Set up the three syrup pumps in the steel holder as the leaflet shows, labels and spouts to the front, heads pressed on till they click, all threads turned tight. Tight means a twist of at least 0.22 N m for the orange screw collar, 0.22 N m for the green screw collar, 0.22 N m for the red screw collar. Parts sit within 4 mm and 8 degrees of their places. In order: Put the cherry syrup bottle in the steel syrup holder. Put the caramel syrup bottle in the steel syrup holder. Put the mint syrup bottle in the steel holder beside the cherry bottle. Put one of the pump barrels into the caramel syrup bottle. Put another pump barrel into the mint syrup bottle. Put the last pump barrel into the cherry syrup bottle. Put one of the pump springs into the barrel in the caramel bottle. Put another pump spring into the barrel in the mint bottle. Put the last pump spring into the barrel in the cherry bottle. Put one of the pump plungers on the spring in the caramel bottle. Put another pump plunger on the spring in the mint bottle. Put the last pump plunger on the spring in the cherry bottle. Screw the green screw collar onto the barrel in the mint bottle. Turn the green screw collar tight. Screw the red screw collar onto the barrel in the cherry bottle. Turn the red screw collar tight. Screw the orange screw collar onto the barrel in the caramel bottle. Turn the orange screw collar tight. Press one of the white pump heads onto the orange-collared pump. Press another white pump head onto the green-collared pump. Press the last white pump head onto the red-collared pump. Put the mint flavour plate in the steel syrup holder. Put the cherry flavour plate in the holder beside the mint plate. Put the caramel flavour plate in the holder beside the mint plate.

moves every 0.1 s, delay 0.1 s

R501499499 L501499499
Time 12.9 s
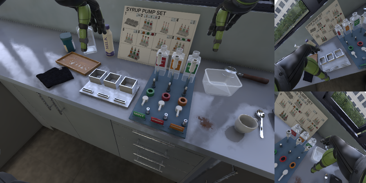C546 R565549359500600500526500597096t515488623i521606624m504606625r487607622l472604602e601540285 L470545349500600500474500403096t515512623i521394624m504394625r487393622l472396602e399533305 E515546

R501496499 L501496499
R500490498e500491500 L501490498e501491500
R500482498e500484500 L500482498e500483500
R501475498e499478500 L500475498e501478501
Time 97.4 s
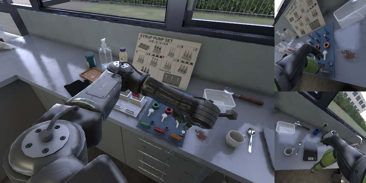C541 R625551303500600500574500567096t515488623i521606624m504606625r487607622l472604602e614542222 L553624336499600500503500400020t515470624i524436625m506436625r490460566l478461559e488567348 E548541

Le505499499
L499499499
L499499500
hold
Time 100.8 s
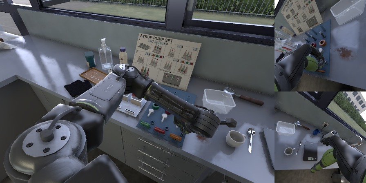C541 R625552303500600500574500567096t515488623i521606624m504606625r487607622l472604602e614542221 L552628336499600498501498400002t516463624i524444625m507447626r490460559l479460553e486567348 E548541

L478466526496508501500
L471472535495509501500r499499498l500499499e450478508
L468476538495510501500e446480504
L467476539496510501500
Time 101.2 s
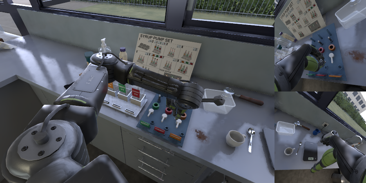C541 R625551303500600500574500567096t515488623i521606624m504606625r487607622l472604602e615542221 L542616350497600492488492401002t516463624i524444625m507447626r490458556l478459551e466558351 E548541

L467476539496509501500t500489496i499505498m499506497r500498499
L468476539495509501500t500488496i498506498m499507497
L468476538496510501500t500487495m499508496
L468476538496510501500i498507498
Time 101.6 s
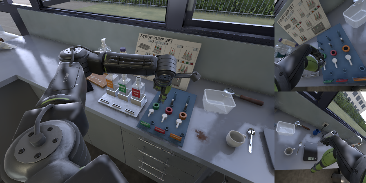C541 R625551303500600500574500567096t515488623i521606624m504606625r487607622l472604602e615542221 L528606367495599486475485404002t516462624i524444625m506447625r490457556l478459551e446555348 E548541

L468476538496509501500
L468476538496509501500
L469477537496510501500
L471478535496509501500
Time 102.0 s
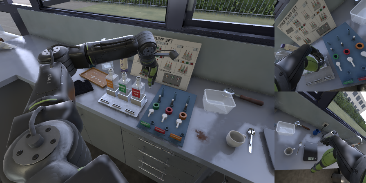C541 R625551303500600500574500567096t515488623i521606624m504606625r487607622l472604602e615542221 L514596384491598481462479410001t516462624i524444625m506447625r490457556l478459551e436553345 E548541

L477482527497507501500
L484487517499505501500
L492492508
L497497502500501500500t499492498i499505498m500505498
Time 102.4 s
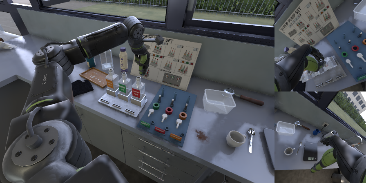C541 R625552303500600500574500567096t515488623i521606624m504606625r487607622l472604602e615542221 L507591393489597478456476414001t516462624i524444625m506447625r490457556l478459551e435552344 E548541

hold
L500499498
Lt499490497
hold
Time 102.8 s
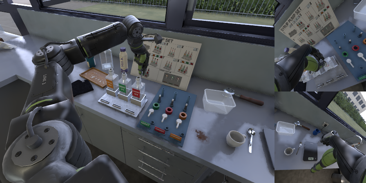C541 R625552303500600500574500567096t515488623i521606624m504606625r487607622l472604602e615542221 L506591393489597478455475414002t515463624i524445625m506447626r490457556l478459551e435552344 E548541

L500498498
L500498497
hold
hold
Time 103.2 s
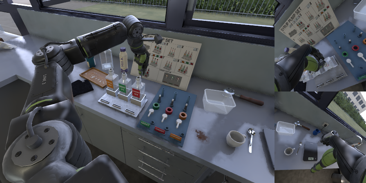C541 R625551303500600500574500567096t515488623i521606624m504606625r487607622l472604602e615542221 L506591392489597478455475414002t515463624i524445625m506447626r490457556l478459551e435552344 E548541

hold
L499499499500500501500
L497499499
L495499498499501502500
L494499498
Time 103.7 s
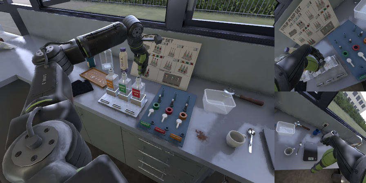C541 R625551303500600500574500567096t515488623i521606624m504606625r487607622l472604602e615542221 L505591392487597478455474414002t515463624i524445625m506447626r490457556l478459551e435552344 E548541

L495500499499500502500
L496501499
L498502499e500497499
L500502500
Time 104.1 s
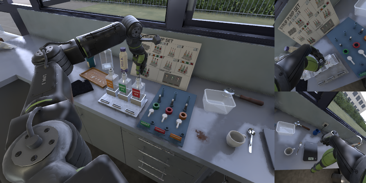C541 R625551303500600500574500567096t515488623i521606624m504606625r487607622l472604602e615542221 L504592393485596476456472415002t515463624i524445625m506447626r490457556l478459551e435552344 E548541

L501500501
L501500500503500499500
L499500497508500496500
L497500494512500494500
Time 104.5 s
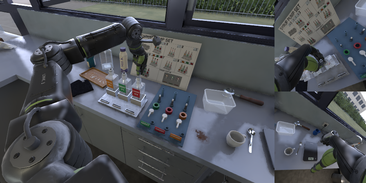C541 R625552303500600500574500567096t515488623i521606624m504606625r487607622l472604602e615542221 L504593393487597482455478414002t515463624i524445625m507447626r490457556l478459551e432552343 E548541

L496501493513500493500
L497501493512500494500
L497503493510500495500
L499503495507501496500
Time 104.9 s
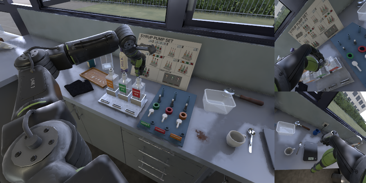C541 R625551303500600500574500567096t515488623i521606624m504606625r487607622l472604602e615542221 L503594392496600499454497411002t515463624i524445625m507447626r490457556l478459551e424553338 E548541

L499502497504501497500
hold
L500499498
hold
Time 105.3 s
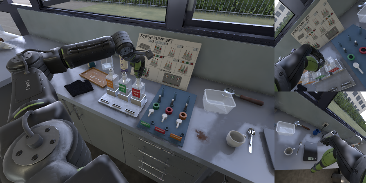C541 R625551303500600500574500567096t515488623i521606624m504606625r487607622l472604602e615542221 L503595391499600502453502412002t515463624i524445625m507447626r490457556l478459551e422554336 E548541

hold
Lt501490497
Lt500495499i500502500m500503499
Lt499500500i500501500m500501500
Lt500502500i500498500m500498500
Lt500504500i500496500m500496500
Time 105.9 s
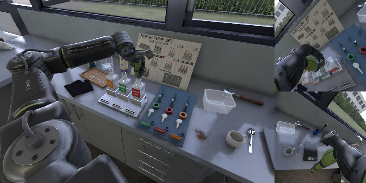C541 R625551303500600500574500567096t515488623i521606624m504606625r487607622l472604602e615542221 L503595391499600502453502412004t515464625i524444626m507446626r490457556l478459551e422554336 E548541

Li500496500
Lm500498500
Lt500499500m500496500r500502504l500500503
Lm500497499l500501503
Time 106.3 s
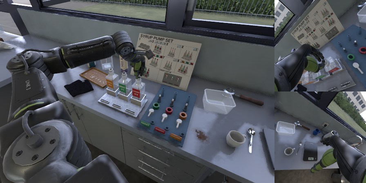C541 R625551303500600500574500567096t515488623i521606624m504606625r487607622l472604602e615542221 L503595391499600502453502412011t515468625i524440626m507443626r490457556l478459551e422554336 E548541

L500495498t500502500i500497500m500495499r500502507l501502506
L502487498r500501504
L509488498t500504500i500496500m500496500r500500504l500500503
L518499498r500500502l500500502
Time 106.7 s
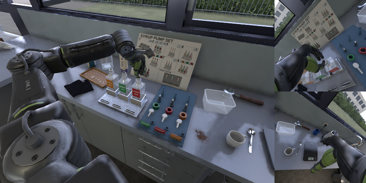C541 R625551303500600500574500567096t515488623i521606624m504606625r487607622l472604602e615542221 L504592391499600503453502412016t515469625i524438626m507437625r490459563l479461557e423553337 E548541

L528513499r500500502
L536524499499499500500r500500502
L541530499l501500501
L543532498499500499500r500501501
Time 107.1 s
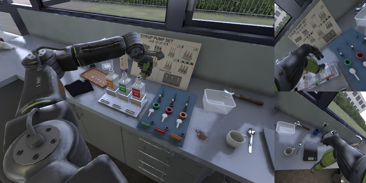C541 R625551303500600500574500567096t515488623i521606624m504606625r487607622l472604602e615542221 L517599391499600501454500411020t515471625i524436626m507436625r490459565l478461559e435555344 E548541

L539534498e535506514
L532539498
L521535499500500499500
L509529498
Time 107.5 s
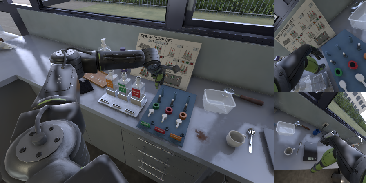C541 R625551303500600500574500567096t515488623i521606624m504606625r487607622l472604602e615542221 L532616391499600500453499412020t515471625i524436626m507435625r490460566l479461559e447558348 E548541

L502518499
hold
hold
L500498498
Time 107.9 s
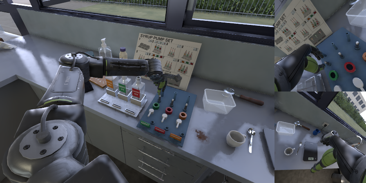C541 R625551303500600500574500567096t515488623i521606624m504606625r487607622l472604602e615542221 L534622391500600499453500412020t515471625i524436626m507435625r490460566l479461559e448560349 E548541

hold
L500502499
L500509498
L499515498
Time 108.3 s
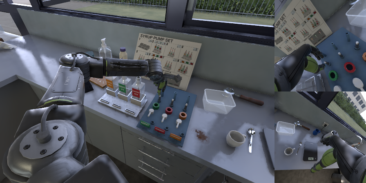C541 R625551303500600500574500567096t515488623i521606624m504606625r487607622l472604602e615542221 L534624391500600500453500412020t515471625i524436626m507435625r490460566l479461559e448561349 E548541

L500518498
L500517498t500494500i500506500m500505500
L500513498
L500507499t500494500i500506500m500505500
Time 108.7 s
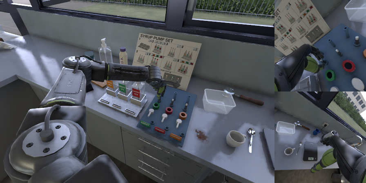C541 R625551303500600500574500567096t515488623i521606624m504606625r487607622l472604602e615542221 L533632391500600499453499412012t515467625i524440626m507439626r490460566l479461559e449563349 E548541

Lt500494500i500506500m500506500
Lt500495500i500506500m500506500
Lt500499500i500507500m500503500
Lt500494498i499503499m499502498
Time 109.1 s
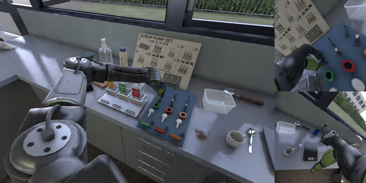C541 R625551303500600500574500567096t515488623i521606624m504606625r487607622l472604602e615542221 L534632391500600500453500412005t515464625i525445627m507443626r490460566l479461559e449564349 E548541

Lt501488496i498504498m499505497r500499498l500500498
Lt502482493i498506496m499507496r500500497
L500494498t502486495i499502497m500506497r500500497l500500497
L500485498t502488496i499503497r500500497
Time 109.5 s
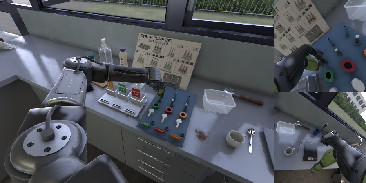C541 R625551303500600500574500567096t515488623i521606624m504606625r487607622l472604602e615542221 L533632391500600499453499412002t515461624i524446626m506443625r490460563l479461557e449563349 E548541

L497475501r500500497l501499498
L493466504498500501500t501490497i498506498r500500497l501499498
L484464511496500502500e492486499
L473467520495500503500t501489496m499507497r500500497l500500498e489485498
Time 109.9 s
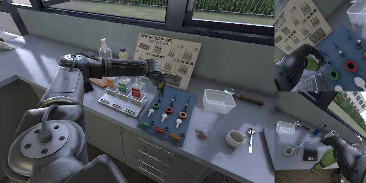C541 R625551303500600500574500567096t515488623i521606624m504606625r487607622l472604602e615542221 L530620394499600497454497411003t515462624i524445625m506442625r490460560l479460555e446559348 E548541

L465473526495500503500t501490496i499505498l500500498
L461475528495500503500r500499497l500500498
L459475527495500502500t501490497l500499498
L458476523495500503500t501489497
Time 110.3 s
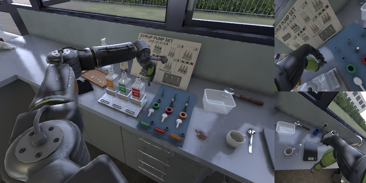C541 R625551303500600500574500567096t515488623i521606624m504606625r487607622l472604602e615542221 L514609405495599489454488412002t515461624i524445625m506443625r490459557l479459552e440555346 E548541

L456475519496500503500t501490497r499499499
L454475514496500503500t501488496i499506498m500507497r499498499l500499499
L452475510496500503500t501490497i499505498
L452476506495500503500
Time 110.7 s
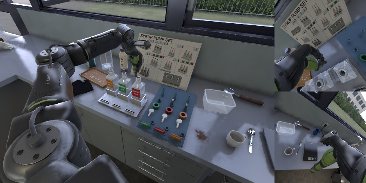C541 R625551303500600500574500567096t515488623i521606624m504606625r487607622l472604602e615542221 L494599412491598483455480413002t515461624i524446625m506443625r490458556l478458551e435553344 E548541

L452477503495500503500
L453478500495500502500
L459480499496500502500
L470484499497500502500
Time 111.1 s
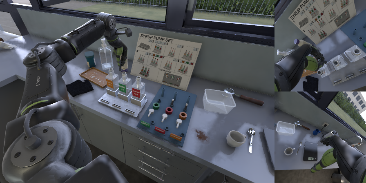C541 R625551303500600500574500567096t515488623i521606624m504606625r487607622l472604602e615542221 L474590413488596476455473415002t515461624i524446625m506443625r490457556l478458551e430552341 E548541

L482490499t501488496i498505498m500508497
Lt501490497m500507497
L499498499
hold
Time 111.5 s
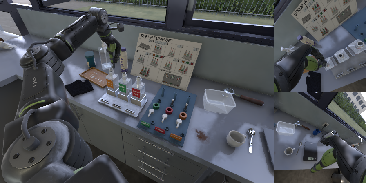C541 R625551303500600500574500567096t515488623i521606624m504606625r487607622l472604602e615542221 L470588413487596475456471415002t515462624i524446625m506443626r490457556l478458551e429551341 E548541

hold
L499499498500500501500
L497499498
L495499498500501501500
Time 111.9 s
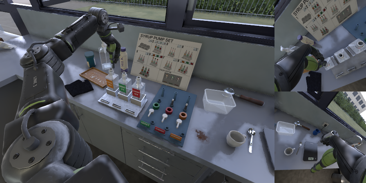C541 R625551303500600500574500567096t515488623i521606624m504606625r487607622l472604602e615542221 L469588413486596474456471415002t515462624i524446625m506443626r490457556l478458551e429551341 E548541

L494499498500501502500
L494500498501500502500
L495500498501500502500
L496500498
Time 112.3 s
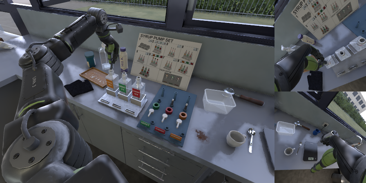C541 R625551303500600500574500567096t515488623i521606624m504606625r487607622l472604602e615542221 L466588413483595475456470415002t515462624i524446625m506443626r490457556l478458551e428552340 E548541

L498502499
L500502500
L501500501
L501499500503500498500
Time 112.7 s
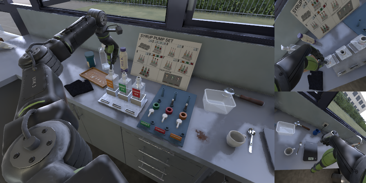C541 R625551303500600500574500567096t515488623i521606624m504606625r487607622l472604602e615542221 L466589414483595475456470415002t515462624i524446625m506443626r490457556l478458551e429552340 E548541

L499499496508500496500i499504499
L496500493511500494500
L496500492512500494500
L496501492511500494500
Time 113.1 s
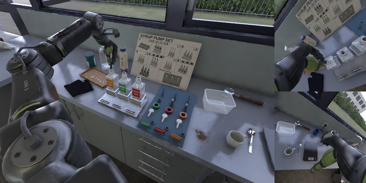C541 R625551303500600500574500567096t515488623i521606624m504606625r487607622l472604602e615542221 L465590413489599489454485412002t515461624i524445626m506443626r490457556l478458551e419553334 E548541

L497502493509500495500
L498503494507500496500
L499503495505500497500
L499504497503500498500
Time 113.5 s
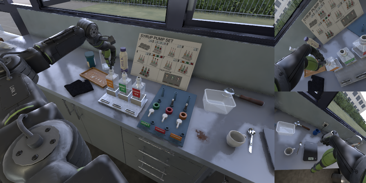C541 R625551303500600500574500567096t515488623i521606624m504606625r487607622l472604602e615542221 L465592411495600500454498411002t515461624i524445626m506443626r490457556l478458551e412554328 E548541

L500504498
L500503498
L500503498
L500503498t500490496i499505498
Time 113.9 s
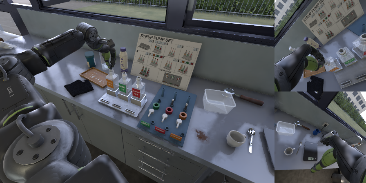C541 R625551303500600500574500567096t515488623i521606624m504606625r487607622l472604602e615542221 L465594411496600501454499411002t515461624i524445626m506443626r490457556l478458551e412554327 E548541

hold
hold
hold
hold
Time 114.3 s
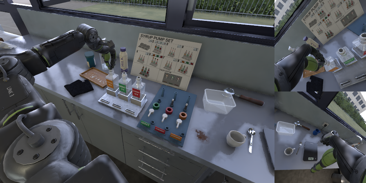C541 R625551303500600500574500567096t515488623i521606624m504606625r487607622l472604602e615542221 L465594411496600501454499411002t515462624i524446625m506443625r490457556l478458551e412554327 E548541

Lt500493498i499502499m500505498
Lt500498500i500501500m500501500
Lt500502500i500499500m500498500
Lt500503500i500496500m500496500
Lt500503500
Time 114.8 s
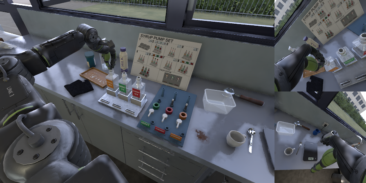C541 R625551303500600500574500567096t515488623i521606624m504606625r487607622l472604602e615542221 L465594411496600501454499411006t514464624i524444625m506441626r490457556l478458551e412554327 E548541

Lt500502500
Li500497500m500500499r500501502l500501502
Li500498500m500501500r500501504l500501503
L500495499t501503500i500496500m500498500r500503505l501502506
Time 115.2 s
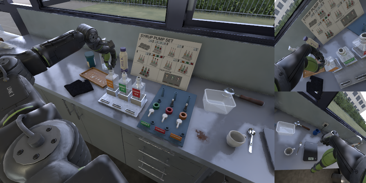C541 R625551303500600500574500567096t515488623i521606624m504606625r487607622l472604602e615542221 L465594411496600501454499411011t514466624i524440625m506439625r490458558l478459552e412554327 E548541

L500485499r500501506l500501503
L501477498
L506475497r500499503l500500502
L514480496t500502500i500498500m500498500r500500502
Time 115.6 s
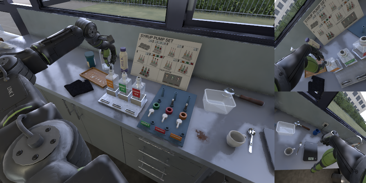C541 R625551303500600500574500567096t515488623i521606624m504606625r487607622l472604602e615542221 L466587411496600501454499411016t515468624i524437625m506437625r490459564l478460556e413554328 E548541

L527496494t500502500r500500502
L539510493l500500501
L546518492500500499500r500500501
L549519491l501500501
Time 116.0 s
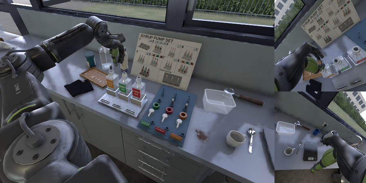C541 R625551303500600500574500567096t515488623i521606624m504606625r487607622l472604602e615542221 L481590409497600501454499411020t515470624i524436625m506435625r490460566l478460558e418553333 E548541

L549520490
Re499499501 L549519490e525499517
L549519491500500499500l500501501
L550518491
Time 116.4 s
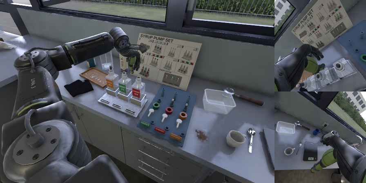C541 R625551303500600500574500567096t515488623i521606624m504606625r487607622l472604602e615542221 L503599405498600500454499411020t515470624i524436625m506435625r490460566l479460559e428553340 E548541

L549521489
L548520486
L547520482500500499500
L546520479
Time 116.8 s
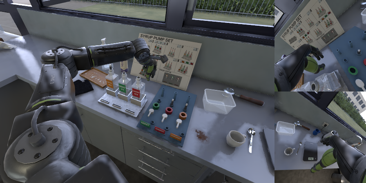C541 R625551303500600500574500567096t515488623i521606624m504606625r487607622l472604602e615542221 L524608400498600500454499411020t515470624i524436625m506435625r490460566l478461559e442556347 E548541

L544520476
L542520472e534505508
L540518470501500499500
L536516470
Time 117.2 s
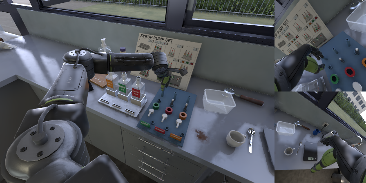C541 R625551303500600500574500567096t515488623i521606624m504606625r487607622l472604602e615542221 L542618389499600500454500411020t515470624i524436625m506435625r490460566l478461559e455558350 E548541

L526513476500500499500
L516508484
L507502492
L502499496
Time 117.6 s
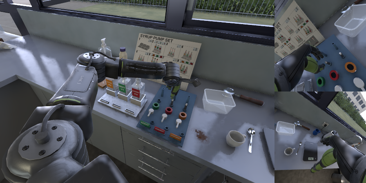C541 R625551303500600500574500567096t515488623i521606624m504606625r487607622l472604602e615542221 L550622382500600500454500411020t515470624i524436625m506435625r490460566l478461559e462561351 E548541

hold
hold
L500505499
L500513499
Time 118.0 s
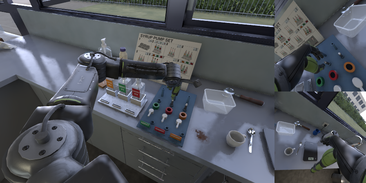C541 R625551303500600500574500567096t515488623i521606624m504606625r487607622l472604602e615542221 L550623382500600500454500411020t515470624i524436625m506435625r490460566l478461559e462561351 E548541

L499518499
L499519499t500495500i500505500m500505500
L500516499
L500511499i500505500m500505500e505502500
